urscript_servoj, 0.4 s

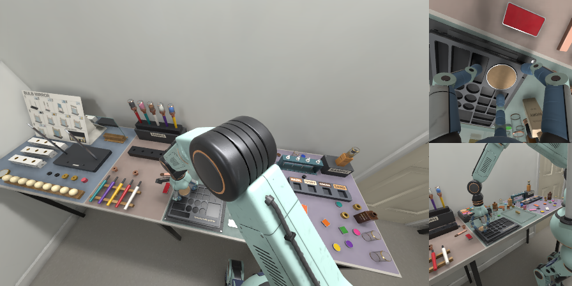R joints -52 43 95 -9 37 69, 310 426 31, 0 0 -100, 98 -18 0, 76, tips 0 -45 147, 42 24 146, -39 22 146. Torso joints 284. Base. Camera 49 224 713, 65 12 -75, 18 -98 0
servoj([-0.9046, 0.7505, 1.6663, -0.1633, 0.6500, 1.2097])
rq_move(119)
set_thumb([0.000, -0.045, 0.147])
set_index([0.042, 0.024, 0.146])
set_middle([-0.039, 0.022, 0.146])
set_torso([0.284])
set_base([0.000, 0.000, 0.0000])

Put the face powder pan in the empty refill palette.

servoj([-0.9074, 0.7214, 1.6687, -0.1577, 0.6776, 1.2053])
rq_move(115)
set_index([0.044, 0.025, 0.147])
set_middle([-0.039, 0.023, 0.146])
set_base([0.000, 0.000, -0.0001])
